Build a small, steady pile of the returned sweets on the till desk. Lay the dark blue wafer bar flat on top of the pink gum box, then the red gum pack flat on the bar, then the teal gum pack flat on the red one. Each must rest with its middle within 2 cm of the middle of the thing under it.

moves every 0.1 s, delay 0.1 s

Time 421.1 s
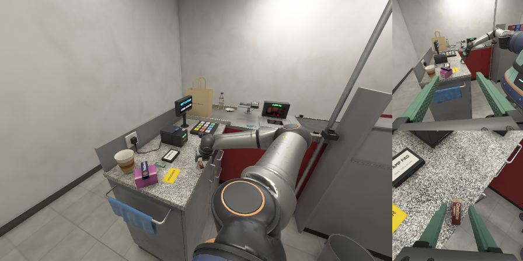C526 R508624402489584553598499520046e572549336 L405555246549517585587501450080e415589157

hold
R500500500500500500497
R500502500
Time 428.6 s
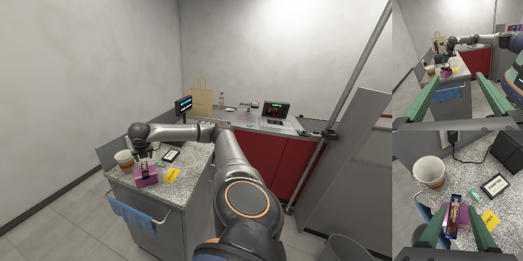C527 R441597378472584547586500551046e527557355 L403556246550517585586501449080e412590157

R508505527500483501500
R508512525501483501500
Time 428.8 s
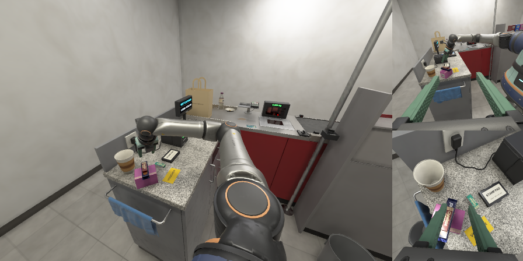C526 R443596383467584543580500560040e534556356 L405555246549517585587501450080e415589157

R507517523501482500500
R507520522500482500500
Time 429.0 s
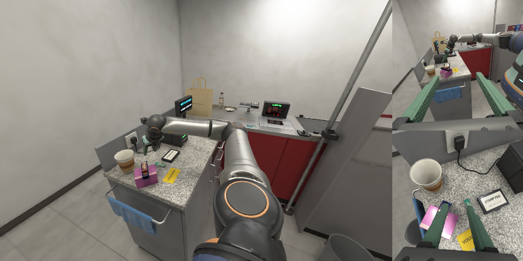C526 R444599388461583539572500570040e539556355 L405555246549517585587501450080e415589157

R506523519500482501500
R505524516501482501500
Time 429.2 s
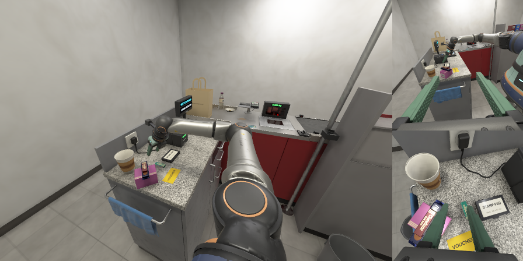C526 R446604393456583533561501579040e541556354 L405555246549517585587501450080e415589157

R505525514501483500500
R503526512501484500500
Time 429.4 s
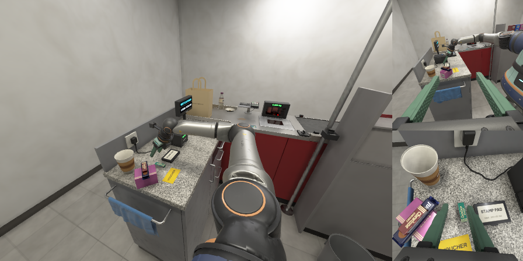C526 R447609397452583528550501586040e542556354 L405555246549517585587501450080e415589157

R502526508500485500500
R502524505500488500500
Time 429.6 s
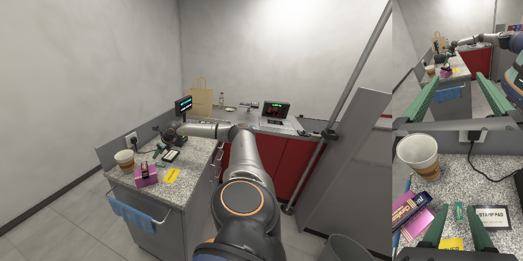C526 R448615399449583522540500592040e541557354 L405555246549517585587501450080e415589157

R501520503501493501500
R501517501
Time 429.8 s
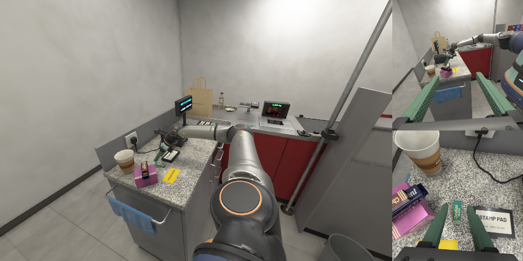C527 R447621399447583519534500594040e539559353 L403556246550517585586501449080e412590157

R500510500500499500500
hold
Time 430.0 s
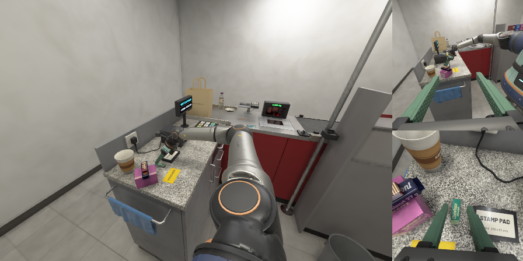C526 R448623400446582518532500595040e540558355 L405555246549517585587501450080e415589157

R500500500
hold
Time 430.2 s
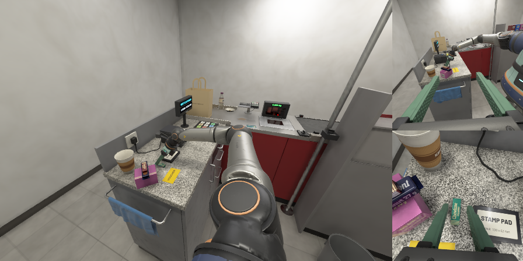C527 R447625400446583518532500595040e539559353 L403556246550517585586501449080e412590157

hold
R500502500
R499504499500500500497
R499506499500501500500
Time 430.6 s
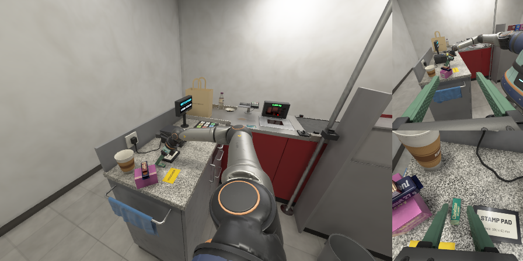C526 R448624400446583517531500595039e540558355 L405555246549517585587501450080e415589157

R500506500501501500497
R500506500
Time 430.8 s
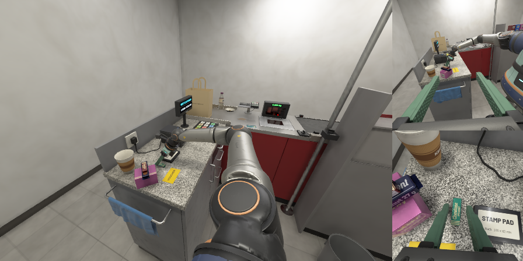C526 R448625400446582518532500595034e539558355 L405555246549517585587501450080e415589157

R500506500500500500497
R499506500
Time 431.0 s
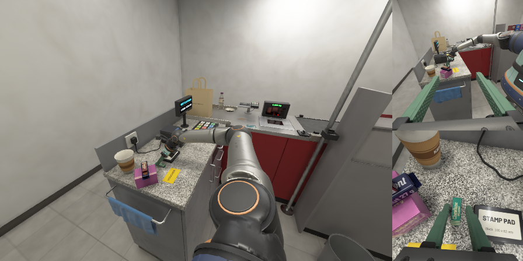C526 R448627400446582518532500595031e539559355 L405555246549517585587501450080e415589157

R500505500500500500497
R500503500
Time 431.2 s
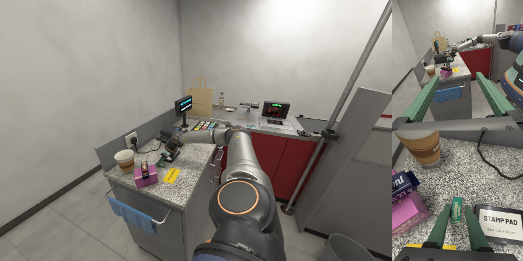C526 R447628400446582518532500595028e539559355 L405555246549517585587501450080e415589157

R500501500500500500497
hold
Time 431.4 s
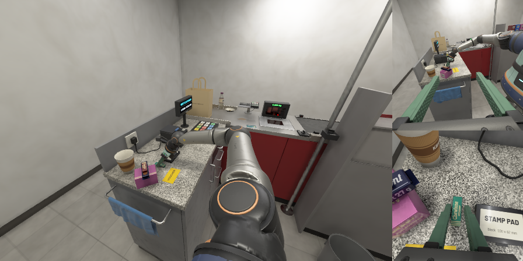C527 R447629399447582519533500594025e538560353 L403556246550517585586501449080e412590157

R500500500500500500497
hold
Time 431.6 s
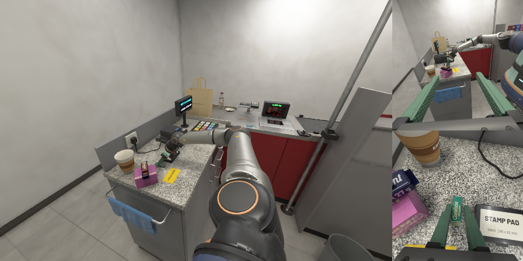C526 R448628400446582518532500595022e539559355 L405555246549517585587501450080e415589157

R500500500500500500497
hold
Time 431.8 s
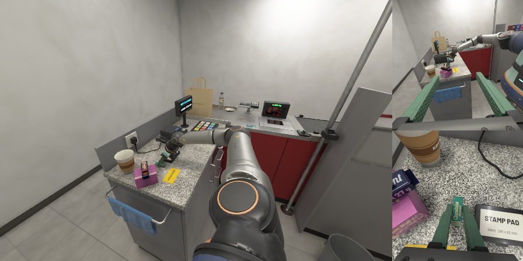C526 R448628400446582518532500595021e539559355 L405555246549517585587501450080e415589157

hold
hold
R500492499
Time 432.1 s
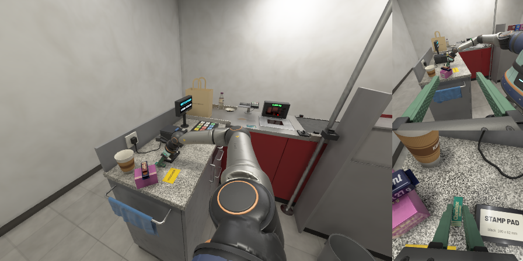C526 R448628400446582518532500595020e539559355 L405555246549517585587501450080e415589157

R500483499500501500500
R499475498500505500500
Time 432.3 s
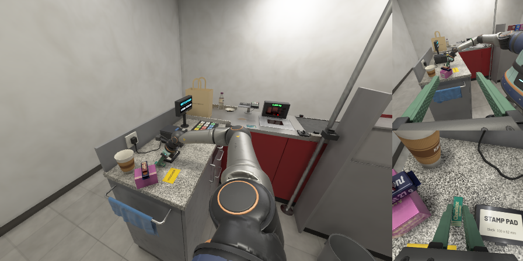C527 R447626399447582519534500594020e539559353 L403556246550517585586501449080e412590157

R498471496500510500500
R498470493500514499500
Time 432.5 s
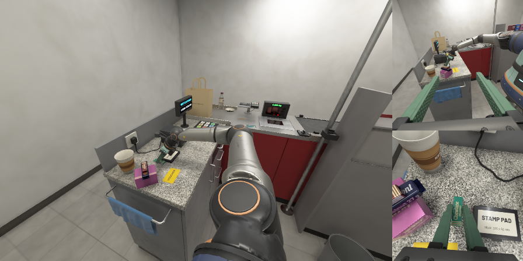C526 R447619399448582522539500592020e541557354 L405555246549517585587501450080e415589157

R497472491500516499500
R496474489500517500500
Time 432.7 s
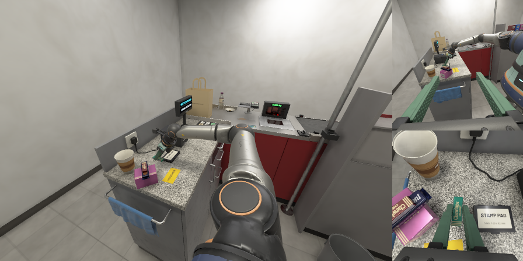C526 R447613397452583528550499587020e542556354 L405555246549517585587501450080e415589157

R495475487499518500500
R494477484500518500500
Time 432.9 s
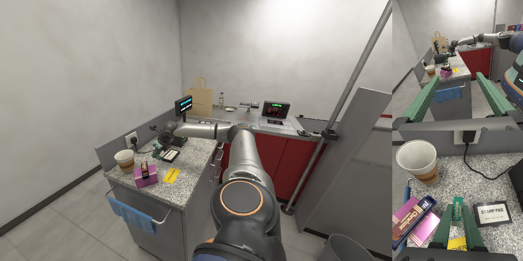C526 R446607394456583534561500579020e541556354 L405555246549517585587501450080e415589157

R494479481500518500500
R494482479500517500500
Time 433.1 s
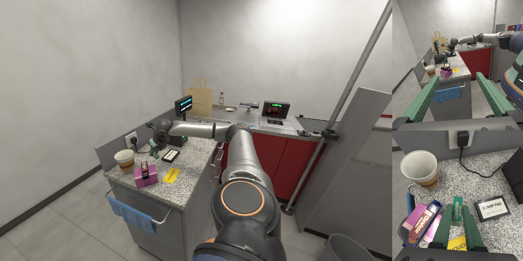C526 R444602390460583540571499571020e538556355 L405555246549517585587501450080e415589157

R493485478500518500500
R492489476500517500500e475499505
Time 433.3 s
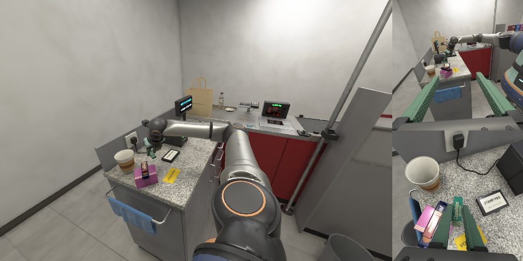C526 R443599385466582545580499561020e534557356 L405555246549517585587501450080e415589157

R492493476499516500500e474496505
R493498477499515500500e476498503
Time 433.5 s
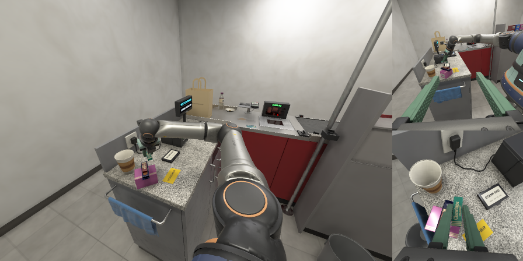C527 R440598379472582549587500550020e527557355 L403556246550517585586501449080e412590157

R494503480500512500500e478503501
R495508485500507500500
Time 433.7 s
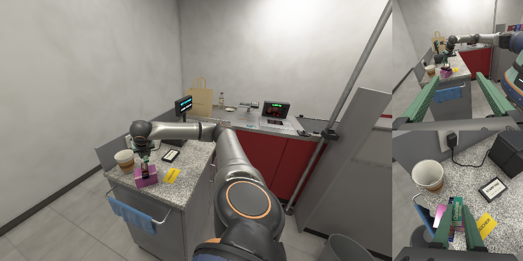C526 R440597376476582552591500542020e523556357 L405555246549517585587501450080e415589157

R497512491499503500500
R499509496
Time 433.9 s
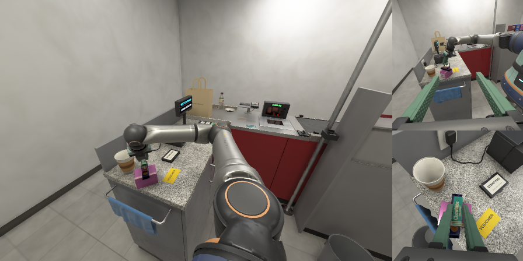C527 R438601373478583552592500538020e521558356 L403556246550517585586501449080e412590157

hold
hold
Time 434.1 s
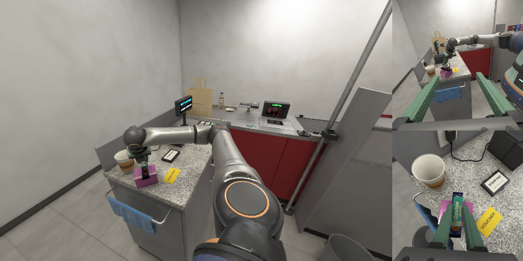C526 R439601373478583552592500540020e521558357 L405555246549517585587501450080e415589157

hold
R500501501
R500503501
